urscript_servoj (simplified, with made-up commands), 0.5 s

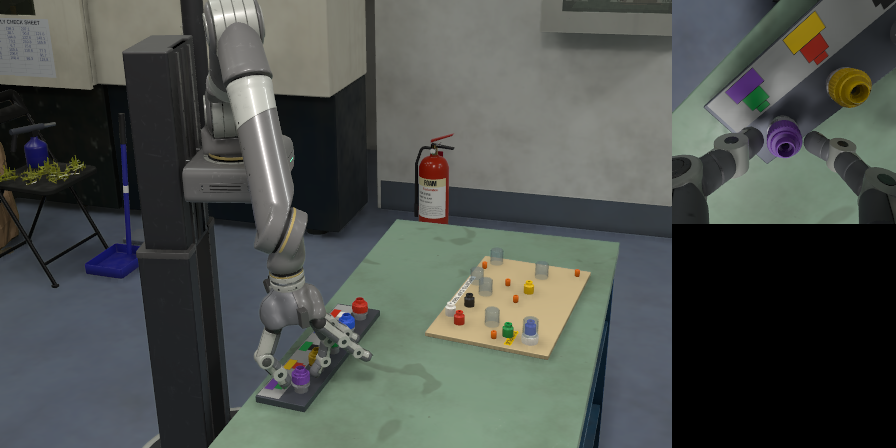R joints 74 48 6 99 -11 40 -111, 282 -514 874, 6 4 -100, 84 53 8, 37, tips 0 -31 176, 30 124 157, 0 29 178, -30 119 162. Torso joints 836. Base. Camera 561 -1900 1718, -14 92 -37, 99 13 -3
servoj([1.2861, 0.8295, 0.1126, 1.7257, -0.1965, 0.7012, -1.9430])
rq_move(194)
set_thumb([0.000, -0.031, 0.176])
set_index([0.030, 0.124, 0.157])
set_middle([0.000, 0.029, 0.178])
set_ring([-0.030, 0.119, 0.162])
set_torso([0.836])
set_base([0.000, 0.000, 0.0000])

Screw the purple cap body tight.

servoj([1.3195, 0.8427, 0.1621, 1.7065, -0.2802, 0.7381, -2.1553])
rq_move(232)
set_thumb([0.000, -0.027, 0.176])
set_middle([0.000, 0.024, 0.178])
set_ring([-0.030, 0.124, 0.156])
set_base([0.000, 0.000, -0.0003])
